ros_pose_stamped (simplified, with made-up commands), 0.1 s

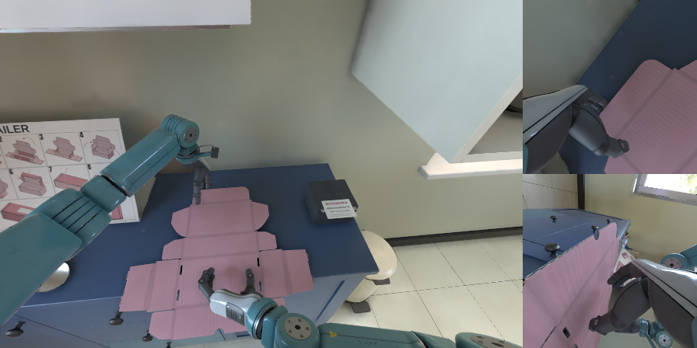R 341 123 830, 82 26 -51, -27 96 6, 72, tips 15 4 124, 21 90 126, 4 90 125. L 547 270 849, -54 -7 -84, -83 -12 55, 60, tips 15 -9 124, 21 -84 125, 4 -84 125. Base. Head 10 44. Camera 151 14 1361, 71 13 -69, 18 -98 0
right_pose: {position: {x: 0.3408, y: 0.1229, z: 0.8304}, orientation: {x: -0.102, y: 0.863, z: 0.094, w: 0.486}}
right_gripper: {position: 0.0719}
right_thumb: {thumb_x: 0.0153, thumb_y: 0.0035, thumb_z: 0.1244}
right_index: {index_x: 0.0210, index_y: 0.0904, index_z: 0.1255}
right_middle: {middle_x: 0.0042, middle_y: 0.0904, middle_z: 0.1249}
left_pose: {position: {x: 0.5473, y: 0.2700, z: 0.8490}, orientation: {x: 0.723, y: -0.630, z: -0.188, w: 0.215}}
left_gripper: {position: 0.0596}
left_thumb: {thumb_x: 0.0155, thumb_y: -0.0093, thumb_z: 0.1243}
left_index: {index_x: 0.0210, index_y: -0.0840, index_z: 0.1253}
left_middle: {middle_x: 0.0042, middle_y: -0.0839, middle_z: 0.1249}
base: {forward: 0.0000, left: 0.0000, turn_left: 0.000}
head: {pan: 0.176, tilt: 0.767}

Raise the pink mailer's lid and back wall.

right_pose: {position: {x: 0.3446, y: 0.1241, z: 0.8172}, orientation: {x: -0.097, y: 0.841, z: 0.100, w: 0.523}}
right_gripper: {position: 0.0715}
right_thumb: {thumb_x: 0.0152, thumb_y: 0.0032, thumb_z: 0.1244}
right_index: {index_x: 0.0210, index_y: 0.0902, index_z: 0.1256}
right_middle: {middle_x: 0.0042, middle_y: 0.0906, middle_z: 0.1249}
left_pose: {position: {x: 0.5473, y: 0.2701, z: 0.8489}, orientation: {x: 0.723, y: -0.630, z: -0.188, w: 0.215}}
left_gripper: {position: 0.0593}
left_thumb: {thumb_x: 0.0155, thumb_y: -0.0094, thumb_z: 0.1243}
left_index: {index_x: 0.0210, index_y: -0.0835, index_z: 0.1253}
base: {forward: 0.0000, left: -0.0001, turn_left: 0.000}
